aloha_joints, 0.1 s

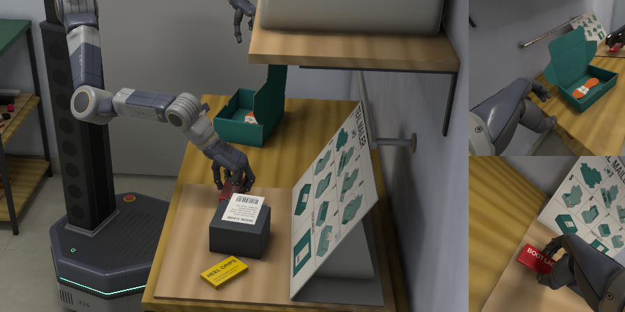R joints 44 52 -42 57 49 -66 -28, 633 -373 53, 0 0 -100, 96 27 0, 41, tips 15 18 124, 24 74 126, 6 75 125, -10 41 61, -21 40 55. L joints 103 76 -93 128 83 -44 18, 394 239 194, 13 -37 -92, -97 16 -20, 40, tips 15 -20 124, 24 -74 125, 6 -74 125, -10 -41 66, -21 -39 59. Torso joints 551. Base. Camera 1252 -1682 985, -37 78 -50, 90 43 1
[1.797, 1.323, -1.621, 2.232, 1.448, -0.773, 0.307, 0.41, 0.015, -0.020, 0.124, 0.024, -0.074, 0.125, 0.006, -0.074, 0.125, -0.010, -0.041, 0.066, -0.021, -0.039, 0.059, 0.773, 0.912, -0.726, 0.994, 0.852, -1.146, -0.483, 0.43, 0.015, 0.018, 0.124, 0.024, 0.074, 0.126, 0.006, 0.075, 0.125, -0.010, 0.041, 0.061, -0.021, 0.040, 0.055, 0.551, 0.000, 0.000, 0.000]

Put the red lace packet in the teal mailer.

[1.798, 1.322, -1.623, 2.233, 1.446, -0.772, 0.307, 0.41, 0.015, -0.020, 0.124, 0.024, -0.074, 0.125, 0.006, -0.075, 0.126, -0.010, -0.041, 0.066, -0.021, -0.039, 0.059, 0.792, 0.979, -0.737, 1.069, 0.874, -1.243, -0.410, 0.28, 0.016, 0.022, 0.124, 0.024, 0.071, 0.125, 0.007, 0.072, 0.125, -0.010, 0.041, 0.061, -0.021, 0.040, 0.055, 0.551, 0.000, 0.000, 0.000]
